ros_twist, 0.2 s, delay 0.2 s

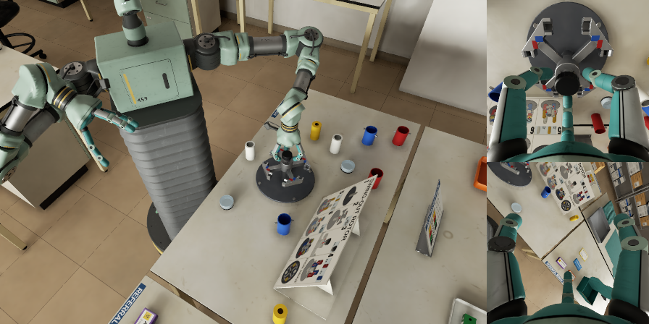R 384 -103 523, 48 61 -63, 87 -39 29, 142, tips 0 -82 147, 71 41 147, -71 41 147. L 315 423 157, 0 0 -100, -94 35 0, 54, tips 0 35 147, 30 -18 147, -30 -18 146. Base. Camera 1075 33 1159, -61 17 -78, 32 95 -4

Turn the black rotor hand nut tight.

right_twist: {linear: {x: 0.000, y: 0.000, z: 0.000}, angular: {x: 0.00, y: 0.00, z: 0.00}}
right_gripper: {position: 0.142}
right_thumb: {thumb_x: 0.000, thumb_y: 0.000, thumb_z: 0.000}
right_index: {index_x: 0.000, index_y: 0.000, index_z: 0.000}
right_middle: {middle_x: 0.000, middle_y: 0.000, middle_z: 0.000}
left_twist: {linear: {x: -0.001, y: 0.000, z: 0.004}, angular: {x: 0.00, y: 0.01, z: 1.57}}
left_gripper: {position: 0.037}
left_thumb: {thumb_x: 0.000, thumb_y: -0.008, thumb_z: -0.010}
left_index: {index_x: -0.020, index_y: 0.013, index_z: -0.010}
left_middle: {middle_x: 0.024, middle_y: 0.012, middle_z: -0.010}
cmd_vel: {linear: {x: 0.000, y: 0.000}, angular: {z: 0.00}}
